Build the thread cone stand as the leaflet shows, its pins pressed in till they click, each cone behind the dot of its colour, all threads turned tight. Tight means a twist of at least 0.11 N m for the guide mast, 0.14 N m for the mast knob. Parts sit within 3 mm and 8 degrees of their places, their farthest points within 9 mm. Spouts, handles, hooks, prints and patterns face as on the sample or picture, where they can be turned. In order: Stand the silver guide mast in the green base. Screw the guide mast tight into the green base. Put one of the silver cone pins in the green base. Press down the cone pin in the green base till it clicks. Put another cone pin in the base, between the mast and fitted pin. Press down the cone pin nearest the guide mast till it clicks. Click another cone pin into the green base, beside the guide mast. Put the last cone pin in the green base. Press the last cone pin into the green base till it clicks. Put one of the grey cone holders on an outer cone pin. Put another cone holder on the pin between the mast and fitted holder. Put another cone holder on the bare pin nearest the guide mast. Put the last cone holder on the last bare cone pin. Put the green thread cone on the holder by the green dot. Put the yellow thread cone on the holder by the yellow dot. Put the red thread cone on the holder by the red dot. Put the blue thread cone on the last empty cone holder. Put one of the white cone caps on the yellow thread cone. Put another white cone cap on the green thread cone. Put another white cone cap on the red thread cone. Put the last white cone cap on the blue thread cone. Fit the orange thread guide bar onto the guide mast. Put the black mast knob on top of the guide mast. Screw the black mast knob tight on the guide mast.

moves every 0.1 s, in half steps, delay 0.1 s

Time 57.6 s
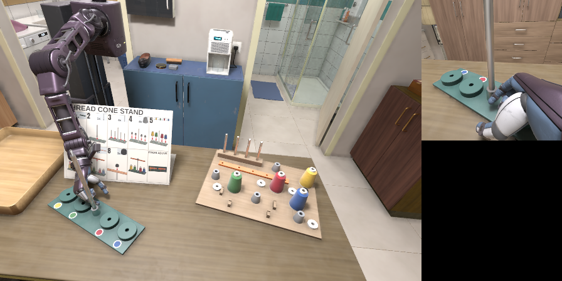C538 R422653368565575485477500403021t512514604i513559605m505536563r492534556l482533550e382566417

R452500446
R463504450
hold
Ri500501500
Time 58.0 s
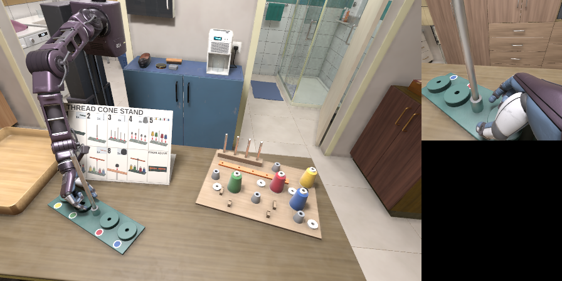C538 R415652362565574485477500403023t512514604i513564605m505536563r492534556l482533550e380566417

R499510490
hold
R514514477
R545518455
